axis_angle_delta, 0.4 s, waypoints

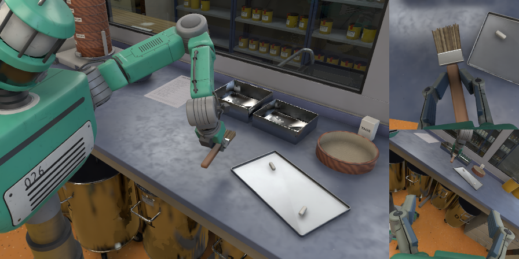R 364 -236 235, 16 91 -37, 97 -7 25, 116. L 404 359 115, 7 52 -85, 99 -12 0, 22. Base. Camera 621 -474 736, -28 79 -54, 95 32 -1

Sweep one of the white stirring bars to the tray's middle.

right position: 0.0 -0.2 0.0; rotation: 0.45 -0.80 0.40 0.1
left position: 0.0 -0.2 0.1; rotation: 0.95 -0.30 0.03 0.1; gripper: 0.0
